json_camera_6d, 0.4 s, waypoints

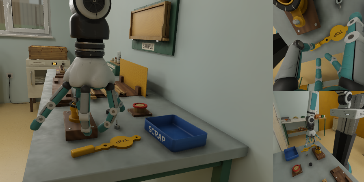R -104 74 464, -5 97 23, 62 22 -76, 40, tips 0 -29 146, 107 -35 134, 16 22 146, -16 22 146, -104 -34 136. Base. Camera 257, 6 -97 -24
{"arm": {"position": [-0.104, 0.074, 0.464], "rotation": [0.786, -0.105, 0.609, 0.615, 0.216, -0.758], "gripper": 0.040, "thumb": [0.000, -0.029, 0.146], "index": [0.107, -0.035, 0.134], "middle": [0.016, 0.022, 0.146], "ring": [-0.016, 0.022, 0.146], "little": [-0.104, -0.034, 0.136]}, "base": [0.000, 0.000, 0.000]}

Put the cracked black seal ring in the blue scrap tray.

{"arm": {"position": [-0.127, 0.001, 0.504], "rotation": [0.200, -0.221, 0.955, 0.978, 0.099, -0.182], "gripper": 0.066, "thumb": [0.000, -0.041, 0.147], "index": [0.113, -0.036, 0.129], "middle": [0.024, 0.033, 0.147], "ring": [-0.024, 0.033, 0.147], "little": [-0.112, -0.037, 0.130]}, "base": [0.000, 0.000, 0.000]}
